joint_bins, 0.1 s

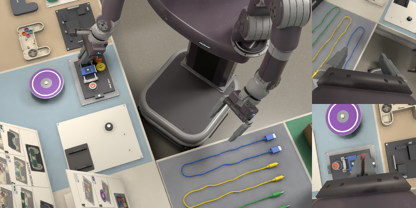R joints 3 -9 72 94 82 -14 127, 418 -258 51, 39 -26 -88, -56 -83 -1, 11. L joints 43 -3 47 131 119 39 1, 342 285 106, 66 -14 -74, -28 -96 -7, 94. Torso joints 690. Base. Camera 938 395 1521, -34 -21 -92, -61 79 4

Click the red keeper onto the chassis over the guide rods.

128 128 131 125 127 128 130 0 128 128 128 128 128 128 128 255 128 128 128 128
